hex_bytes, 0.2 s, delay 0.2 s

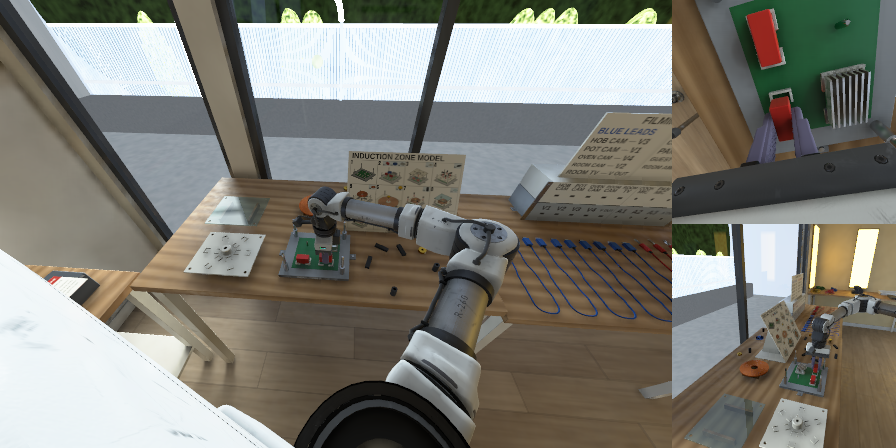R -32 580 468, 0 100 0, 7 0 100, 19. Base. Camera 629, 0 68 73, 100 0 0

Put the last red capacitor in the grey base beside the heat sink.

7FF80B838800800800FFF800800800
